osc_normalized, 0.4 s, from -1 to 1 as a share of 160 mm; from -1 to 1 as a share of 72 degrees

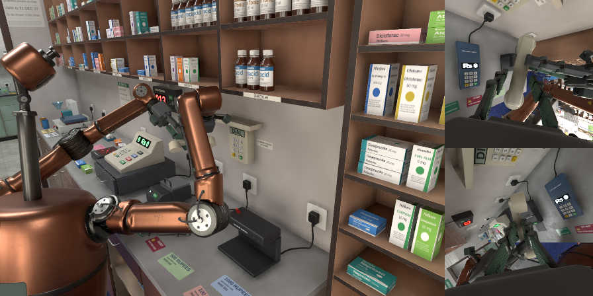R 377 -500 396, 66 31 -68, -62 -29 -73, 17. L 375 -450 382, -34 -68 -65, -67 -31 67, 58. Camera -712 -743 737, 94 13 -33, 12 -99 -4

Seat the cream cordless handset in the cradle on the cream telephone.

[-0.004, -0.003, -0.001, 0.000, 0.000, 0.000, 1.00, 0.097, 0.192, 0.185, 0.000, 0.000, 0.000, 0.16]
